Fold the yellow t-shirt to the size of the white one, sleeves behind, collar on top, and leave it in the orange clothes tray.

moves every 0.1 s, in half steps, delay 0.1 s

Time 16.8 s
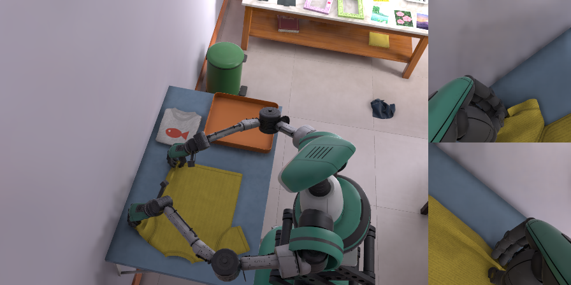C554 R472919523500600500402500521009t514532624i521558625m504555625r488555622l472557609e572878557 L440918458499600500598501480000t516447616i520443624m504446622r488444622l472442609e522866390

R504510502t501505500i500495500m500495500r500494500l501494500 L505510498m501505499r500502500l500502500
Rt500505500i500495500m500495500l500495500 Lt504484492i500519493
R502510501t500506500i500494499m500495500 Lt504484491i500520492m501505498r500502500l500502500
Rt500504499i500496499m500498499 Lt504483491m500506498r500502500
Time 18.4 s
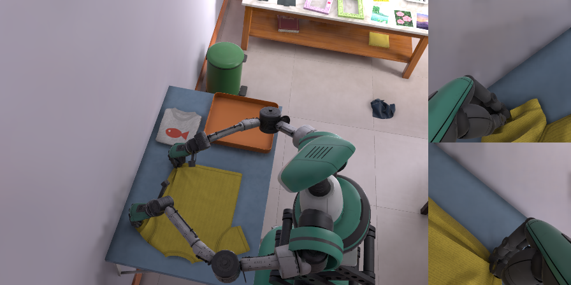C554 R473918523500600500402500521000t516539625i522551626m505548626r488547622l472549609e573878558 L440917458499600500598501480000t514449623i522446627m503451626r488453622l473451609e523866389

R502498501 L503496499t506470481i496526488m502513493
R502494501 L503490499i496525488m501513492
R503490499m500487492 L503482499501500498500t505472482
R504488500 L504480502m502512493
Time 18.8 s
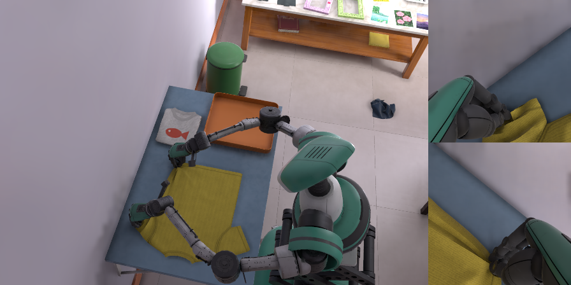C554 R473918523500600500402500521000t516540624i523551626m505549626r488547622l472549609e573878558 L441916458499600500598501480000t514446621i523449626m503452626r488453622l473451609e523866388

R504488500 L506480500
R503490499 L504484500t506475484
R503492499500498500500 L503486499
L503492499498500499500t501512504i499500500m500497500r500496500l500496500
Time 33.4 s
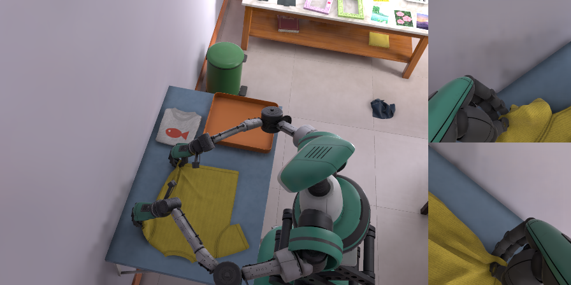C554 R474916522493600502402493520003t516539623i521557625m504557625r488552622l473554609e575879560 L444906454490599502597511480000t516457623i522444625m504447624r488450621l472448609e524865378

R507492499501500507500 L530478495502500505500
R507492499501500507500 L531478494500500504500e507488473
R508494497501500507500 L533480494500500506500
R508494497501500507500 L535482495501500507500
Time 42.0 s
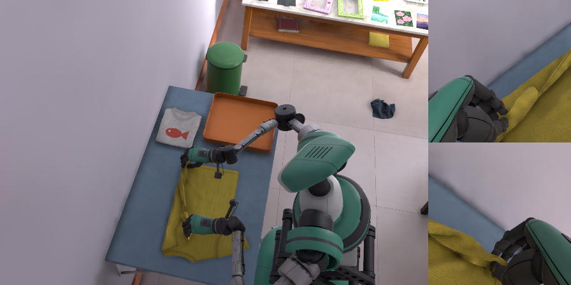C554 R483915520456589509412455518002t516540622i522558625m504557626r487552622l473554609e592884567 L490911446457590509588544482000t515457623i521444626m504447624r488451621l473449609e540872351

R503500499501500503500 L497510501501500503500
R503502499 L496510498
R502502501498500504500 L496508498
L498504499
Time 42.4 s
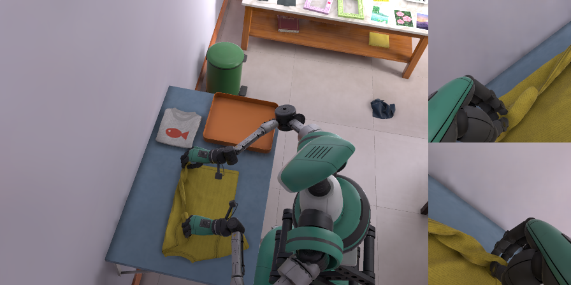C554 R483915519455589509413454518002t516540622i522558625m504557626r487552622l473554609e592884567 L490913446456589509587545482000t515457623i521444626m504447624r488451621l473449609e540873351

hold
R500498500
hold
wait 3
R501498498501500498500t501513495i499490497m500494497 Lt502486494r500499500l500499500
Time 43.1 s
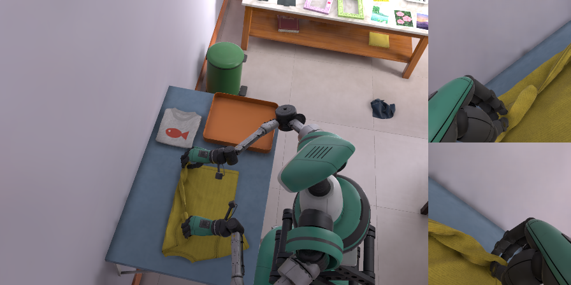C554 R483915520453588509414453518002t516540622i522558625m504557626r487552622l473554609e593885567 L489914446456589509587545482000t515457623i521444626m504447624r488451621l473449609e540873351

Rt500506498i499495498m500498498r500504500l499504500 L503500499499502497500t501494498i500506498m500499500r499495501l499495500
R501498498502502496500t499495501i499502500m500504499r500508499l499509500 Lt500506501i500498499m500493501r500489501l499493500
R503498499t499490502i499505500m500506500r500508499l499510500 L503498499499500497500t500511501i500494499m500491501r500489500l500491500
R505498498500500496500t499490502i500506500m500506500r500508500l500507500e496490505 L507498499500500496500t500513502i500494500m500492501r500492500l500493500
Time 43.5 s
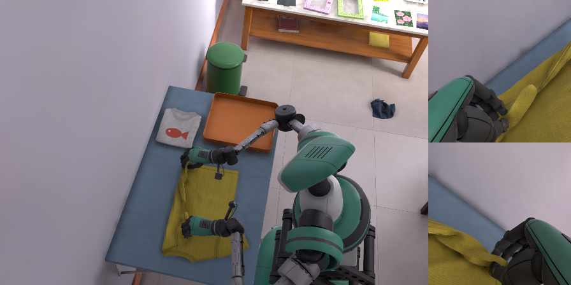C554 R484915519455589510413454518007t515538623i521559625m504559625r488557621l472560609e592885567 L490914446457590509588544481002t515459623i521443625m504443625r487443622l472443609e540873351

R509500499499500493500i500504500m500503500l501504500 L509498499500500494500t500508501r500496500l500493500
R511500500499500491500t500498500i500501500 L512498498499500493500t500503500m500499500l500496500
R512498498499500491500 L512500498499500493500
R510498496499500493500 L512500498499500493500t500499500
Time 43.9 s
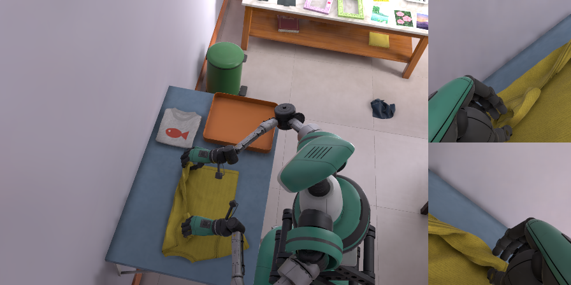C554 R485915519460591509411459518019t515530624i521564625m504564625r487563622l473565609e592883567 L492914445461592508590540481017t515469624i521437625m504437625r487438622l472435609e540872351

R510500498497500492500 L512500498499500493500
R510500498497500492500 L512498498499500493500
R510498498499500493500 L512498498499500493500e497490501
R510498498499500493500 L512498498499500493500
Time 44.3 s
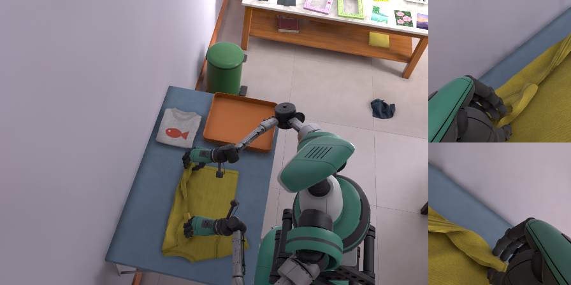C554 R488915518465593508409464519019t515530624i521563625m504564625r487564622l473565609e591882568 L494914445466594508592535481016t515468624i521437625m504437625r487437622l472435609e540872350

R510500498499500491500 L510500498499500493500
R510500498499500491500 L512500498499500493500
R510500498499500493500 L510500498498500495500
L507498499499500497500
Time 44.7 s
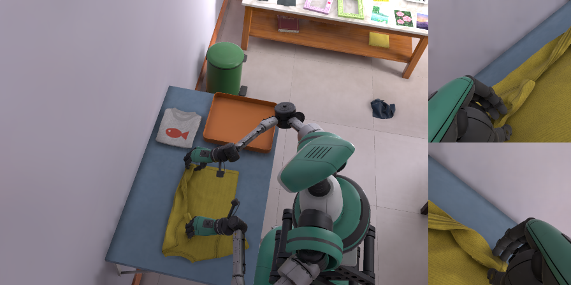C554 R490915518470595507407469519019t515530624i521563625m504564625r487564622l473565609e591881568 L497914445470595507593530480016t515468624i521437625m504437625r487437622l472435609e540871350

hold
hold
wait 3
R503500499497498488500 L497492501499500493500
R503500497495498476500 L495484502497498486500
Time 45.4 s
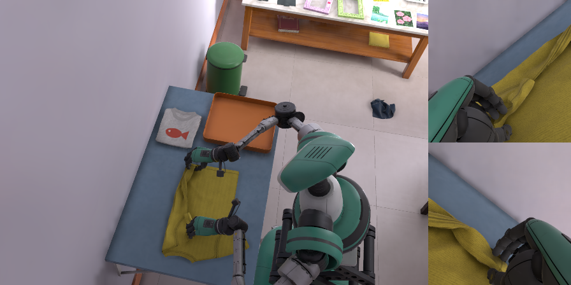C554 R490915518471595507407470520019t515530624i521563625m504564625r487564622l473565609e591881568 L497914444471596506593530480016t515468624i521437625m504437625r487437622l472435609e540870350

R503498497495500472500 L493478501496498483500
R503500497495500472500 L493480501496498483500
R506500496496500479500 L488486503496500483500
R510500498497500488500 L480494507497500486500
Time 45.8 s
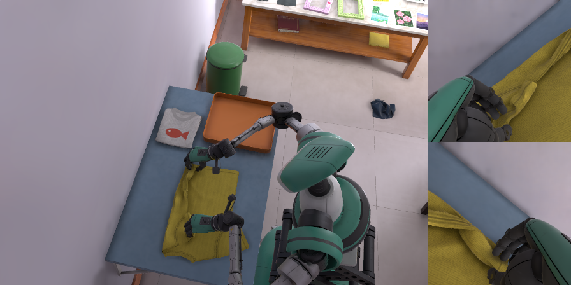C554 R492916517489599502403489520019t515530624i521563625m504564625r487564622l473565609e587880566 L496910445482598504596519481016t515468624i521437625m504438625r487437622l472435609e538868352

R512498497499500493500 L477498512497500486500
R512498497499500493500 L477498512497500486500
R510500496499500493500 L477498512497500486500
R510500496499500493500 L476498510497500486500e485490520
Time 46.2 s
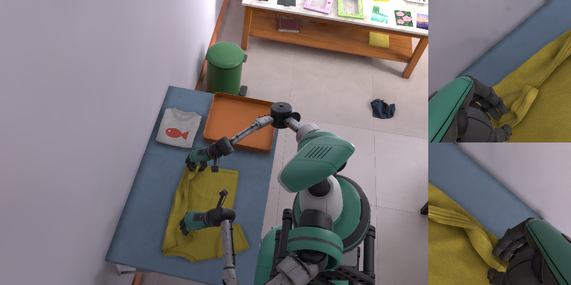C554 R494916516496600501402496520019t515530624i521563625m504564625r487564622l473565609e585879566 L493910446491600502598509480016t515468624i521437625m504438625r487437622l472435609e535867356

R510500496499500493500 L476496510497500486500
R512500497499500493500 L476496510497500486500
R512500498499500491500 L478500510497500488500
R510500498499500493500 L478498510498500488500
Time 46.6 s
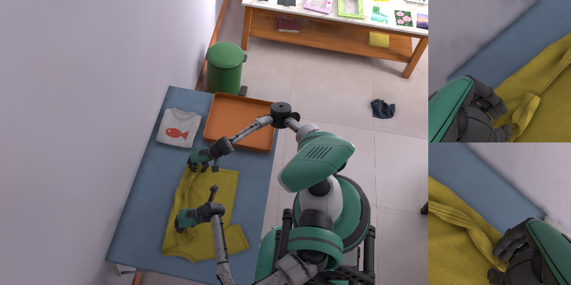C554 R497916515502600500402502520019t515530624i521563625m504564625r487564622l473565609e585879566 L488910449503600499598497480016t515468624i521437625m504438625r487437622l472435609e532865360

R505500498498500495500 L486498507
hold
L501500498500500500500
hold
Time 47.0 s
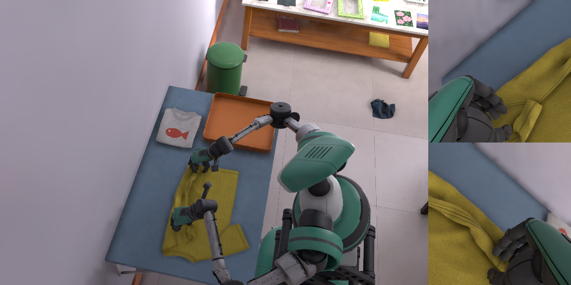C554 R498916515506600498402506520019t515530624i521563625m504564625r487564622l473565609e585879566 L485909450509600498598491480016t515468624i521437625m504438625r487437622l472435609e530865363

hold
Re502492501 L500500500
R500500500
R500500500e505486498 L500500500e504488502
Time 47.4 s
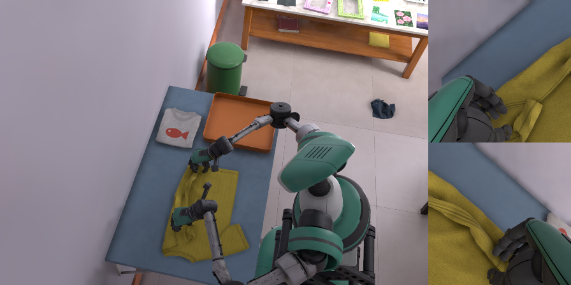C554 R498916515506600499402506520019t515530624i521563625m504564625r487564622l473565609e585878566 L485910450509600498598491480016t515468624i521437625m504438625r487437622l472435609e530865363

Re506484496 Le506484502
Re509478495 Le510478502
Re509478493 L502504501e510478502
Re510474491 Le511474505
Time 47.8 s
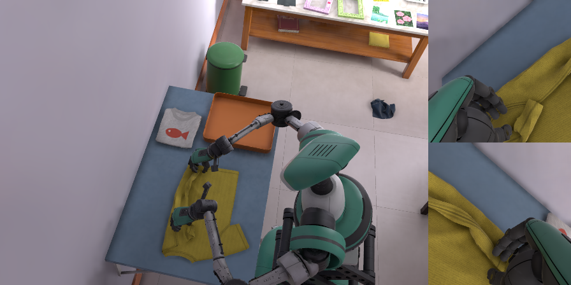C554 R498916515506600499402506520019t515530624i521563625m504564625r487564622l473565609e586875565 L485909450509600498598491480016t515468624i521437625m504438625r487437622l472435609e531862364

Re511472489 L502502501e513472505
Re512470488 Le515470506
Re512466488 Le515468506
Re510464487 Le515468506
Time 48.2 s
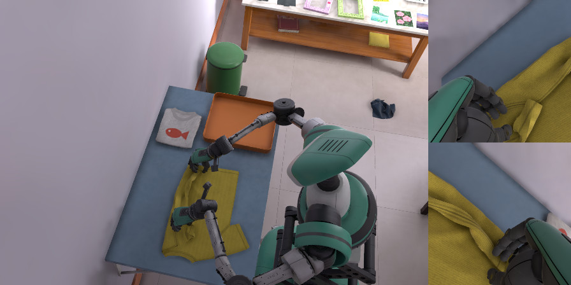C554 R498916515506600499402506520019t515530624i521563625m504564625r487564622l473565609e588869563 L485910450509600498598491480016t515468624i521437625m504438625r487437622l472435609e534856365

R500502500e510466487 Le514468508
Re508468486 Le514468508
Re508468486 Le514470508
Re508468486 L501500498e513472510
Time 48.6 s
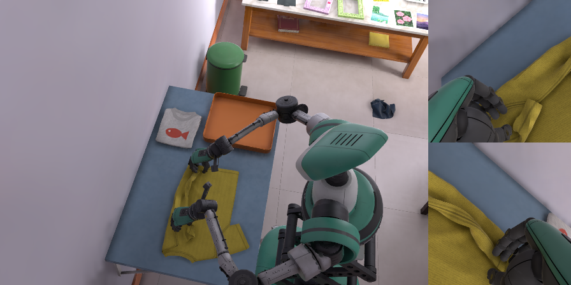C554 R498916515506600499402506520019t515530624i521563625m504564625r487564622l473565609e590862560 L485910450509600498598491480016t515468624i521437625m504438625r487437622l472435609e537849366

R500500500e507468483 Le513470510
Re507468483 Le512470512
Re505468483 Le512470512
R500500500e505468483 Le512470514
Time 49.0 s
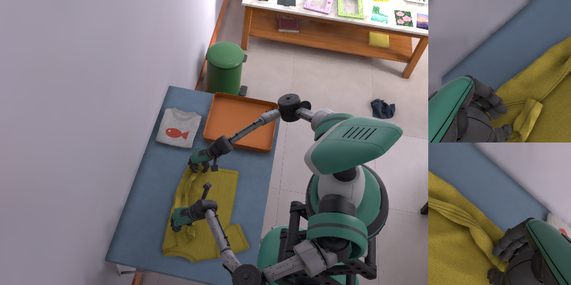C554 R498916515506600499402506520019t515530624i521563625m504563625r487564622l473565609e591855557 L485910450509600498598491480016t515468624i521437625m504438625r487437622l472435609e540843368

Re505468483 Le512470514
Re503468482 Le512470514
R500500500e503468482 L501500498e512472514
R500498500e503472484 Le510474513
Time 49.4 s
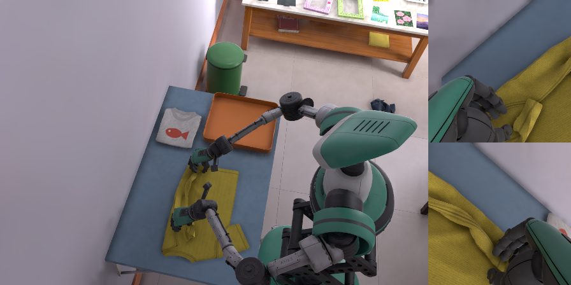C554 R498916515506600499402506520019t515530624i521563625m504563625r487564622l473565609e592848553 L485910450509600498598491480016t515468624i521437625m504438625r487437622l472435609e542836371

Re503478488 L500498500e508480512
Re502484490 Le505486509
R500498500
Re500490496 Le503492503
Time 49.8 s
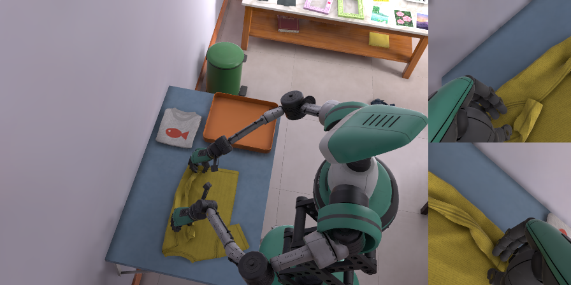C554 R498916515506600499402506520019t515530624i521563625m504563625r487564622l473565609e592843550 L485910450509600498598491480016t515468624i521437625m504438625r487437622l472435609e544832374

hold
hold
hold
L500496500
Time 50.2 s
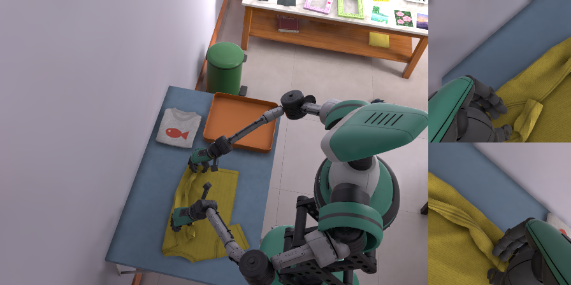C554 R498916515506600499402506520019t515530624i521563625m504563625r487564622l473565609e592842550 L485910450509600498598491480016t515468624i521437625m504438625r487437622l472435609e544831375

hold
hold
R504496500t500495500i500505500m500505500r500506500l500506500 L507492499499500502500t500505500i500496500m500496500r500495500l500495500
R509496499i500506500m500506500 L514486497t500507500i500493500m500493500r500493500l500493500
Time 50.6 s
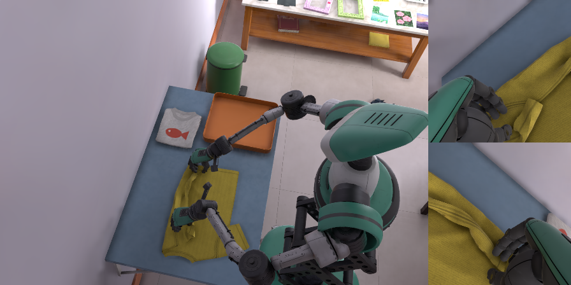C554 R498916515506600499402506520019t515530624i521563625m504563625r487564622l473565609e592842550 L485910450509600498598491480016t515468624i521437625m504438625r487437622l472435609e544831374

R512498498l500505500 L517484496500500504500
R514498497t500498500 L517484496
R514498497 L517486496501500503500
R512498498 L517486496501502503500
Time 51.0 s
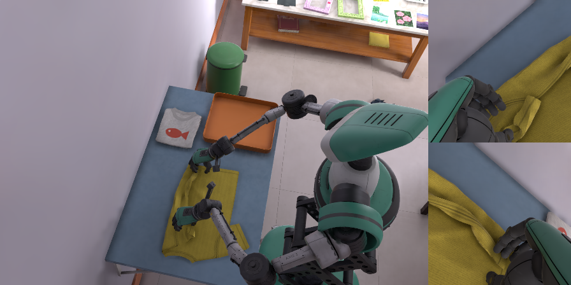C554 R500916515506600499402506520029t515525624i521569625m504569625r487569622l473572609e594842551 L488907449507600498598493480029t515475624i521431626m504431625r487431622l472429609e545830371

R512498497499500502500 L519486495
R512498498 L522486494501500503500
R512498498 L524486495
R512498498 L525488493
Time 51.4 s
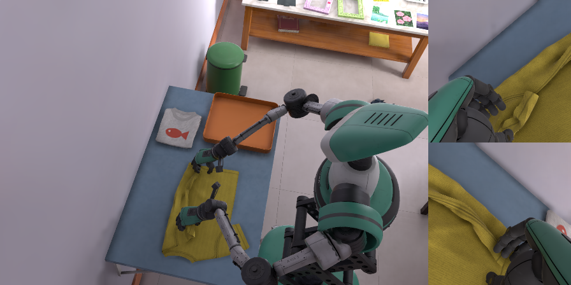C554 R503916514505600499402505520030t515525624i521569625m504569625r487569622l473572609e596842552 L492904449504600499598495480030t515475624i521431626m504431625r487431622l472428609e546830367

R517492496 L523488492499500502500
R519482495 L523488492
R519478497 L526494494
R520478498 L531500494
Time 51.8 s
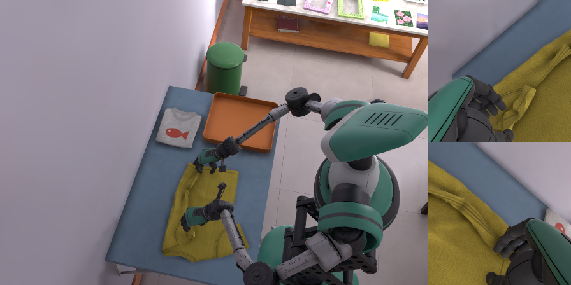C554 R506914513505600499402505520030t515524624i521569625m504569625r487569622l473572609e598842554 L497902447503600499598497480030t515475624i521431626m504431625r487431622l472428609e547829364

R526478496 L536504491500500500500e507496483
R533478494502500501500 L541504489
R537476494501500503500 L546504489501500503500
R536478496 L553508488
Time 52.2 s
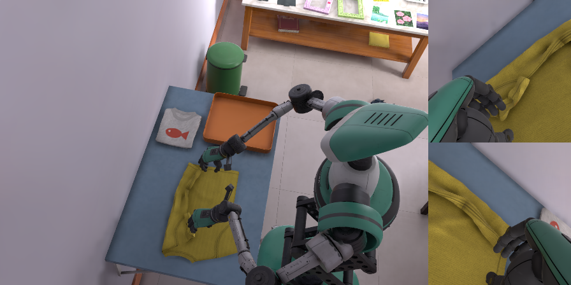C554 R511910513504600499402504520030t515524624i521569625m504569625r487569622l473572609e601840557 L504902445503600499598497480030t515475624i521431626m504431625r487430622l472428609e549829360

R529486497 L557506487
R525496498 L560506486
R528502496 L560508486499500502500e515502480
R532504496 L562508487
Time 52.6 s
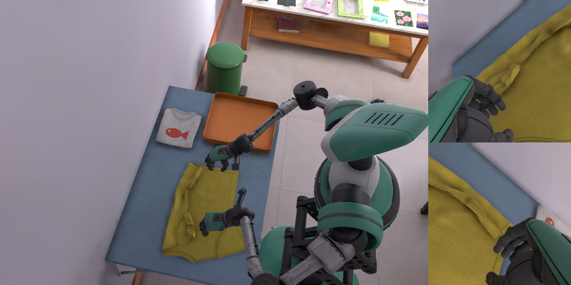C554 R518907512503600499402503520030t515524624i521569625m504569625r487569622l473572609e606839560 L516904442502600500598498480030t515475624i521431626m504431625r487430622l472428609e553830355

R536504496 L560506486499500502500
R539504495 L560508486
R541504496500500500500 L558508486
R538504497 L556506487502500501500
